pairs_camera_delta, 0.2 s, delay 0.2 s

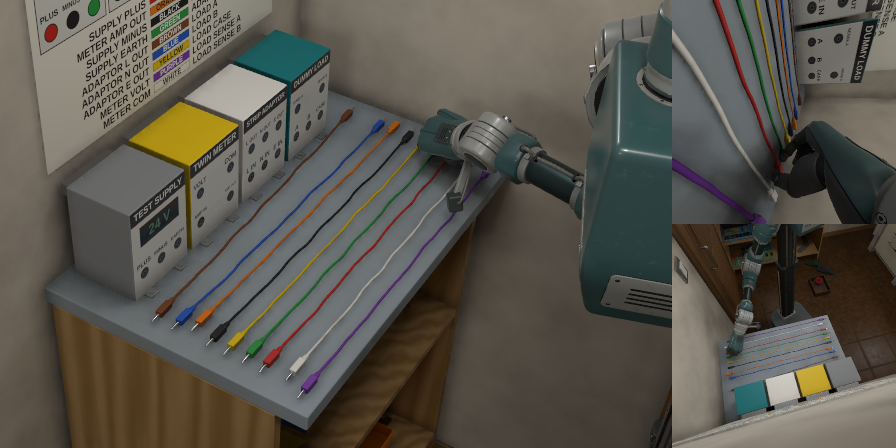R 193 -117 1875, 31 16 94, -86 -38 34, 6, tips 15 32 125, 15 62 125, 7 44 74, -10 40 66, -22 39 60. Base. Camera 1104, 6 -77 -63

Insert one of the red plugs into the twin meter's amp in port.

position x=+3 y=-2 z=+6 rotation rx=+0.0 ry=+0.0 rz=+0.1 grip=+1 thumb thumb_x=+0 thumb_y=-1 thumb_z=-1 index index_x=+0 index_y=+0 index_z=+0 middle middle_x=+0 middle_y=+0 middle_z=+0 ring ring_x=+0 ring_y=+0 ring_z=+0 little little_x=+0 little_y=+0 little_z=+0 | base forward=+0 left=+0 turn_left=+0.0
